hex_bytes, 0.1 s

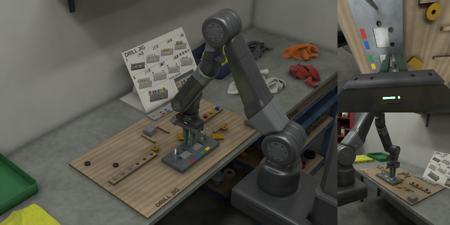R 83 1110 1469, 0 100 0, -75 0 66, 21. Base. Camera 1163, 0 55 84, 100 0 0

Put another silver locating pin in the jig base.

8018007C6800800800D02800800800
